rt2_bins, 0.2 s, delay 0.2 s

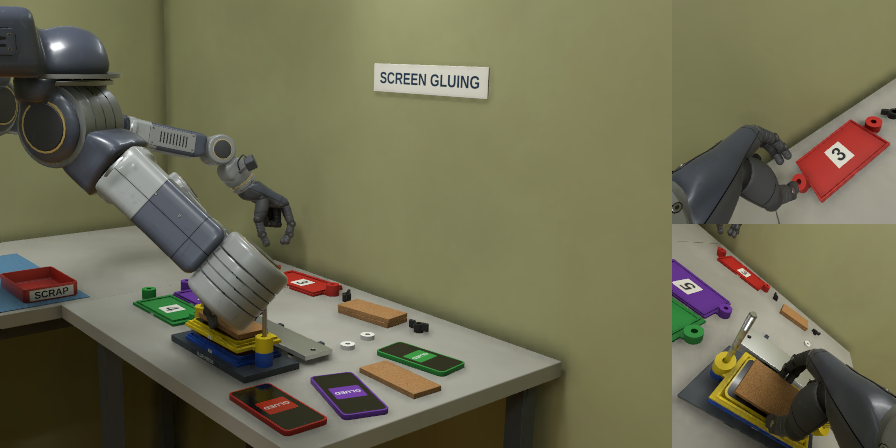R 372 -120 68, 1 0 -100, 100 0 1, 51, tips 15 12 125, 23 79 125, 6 79 126, -10 40 59, -21 40 54. L 709 254 84, -2 -21 -98, -100 9 0, 31, tips 15 -24 124, 24 -70 125, 7 -70 125, -10 -40 66, -21 -39 60. Base. Camera -307 -1252 500, 61 77 -20, 79 -62 2

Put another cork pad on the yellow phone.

0 128 128 127 128 128 128 118 128 121 128 128 131 128 128 132 129 128 127 129 128 127 129 128 128 128 128 128 128 173 128 128 128 128 128 128 128 128 128 128 128 128 128 128 128 128 128 128
